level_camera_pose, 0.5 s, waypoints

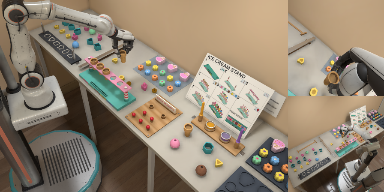R -133 993 1385, 2 100 2, 67 -3 74, 37, tips 21 33 177, 34 92 178, 9 90 177, -14 60 79, -31 59 72. Base. Camera 1204, 0 70 71, 100 0 0
R467748596502600502567497574037t500500500i500500500m500500500r500500500l500500500 B500500500

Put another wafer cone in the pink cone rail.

R453747565501600500564499577022t501515497i499492499m500494498l501500500
